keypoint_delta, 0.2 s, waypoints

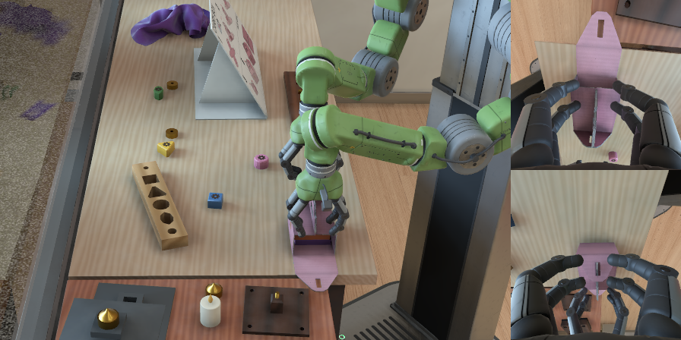R 153 1063 1517, 1 99 -16, 100 0 6, 30, tips 18 -23 130, 18 23 130, -18 23 130, -18 -23 131. L 162 1095 1395, 2 100 8, -99 2 -10, 48, tips 18 32 146, 18 -32 146, -18 -32 146, -18 32 146. Base. Camera 1175, 2 57 82, 100 -3 0

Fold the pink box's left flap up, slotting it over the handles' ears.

R501500494504500503495500502t500500500i500500500m500500500r500501499 L502495464501498513492500509t500500500i500500500m500500500r500500500 B500500500
